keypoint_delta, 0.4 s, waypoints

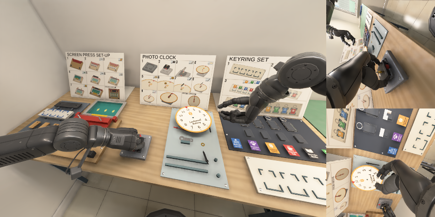R 227 303 313, -70 53 48, 44 85 -30, 17, tips 15 30 124, 24 63 125, 6 62 125, -10 40 66, -21 39 59. L -131 416 243, 13 84 53, -98 2 20, 32, tips 13 -14 124, 15 -78 125, 6 -45 63, -10 -43 56, -22 -42 51. Base. Head 10 32. Camera 1254, -2 67 74, 100 3 0

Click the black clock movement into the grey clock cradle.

R500500500502504498498496501t500501500i500499500m500500500r500500500l500500500 L499514499514501496486502502t504464491i504536489m500500499r500500500l500500500 B500500500 E500500
